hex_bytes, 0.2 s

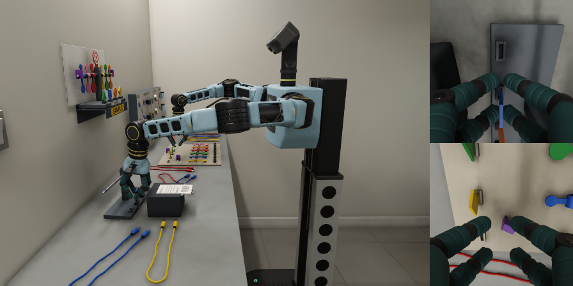R -199 371 1507, -7 100 -5, 100 7 -1, 18, tips 19 -17 131, 19 16 131, -19 16 131, -19 -17 131. L -271 404 934, -16 98 9, -98 -16 6, 4, tips 19 10 131, 19 -10 131, -19 -7 130, -19 7 130. Base. Camera 470, 0 24 97, 100 0 0

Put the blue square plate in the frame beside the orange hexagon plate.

800800800800800800D7E8008008008008008008008008008008008007FF7F380D800800800F81800800800800800800800800800800800800800800800
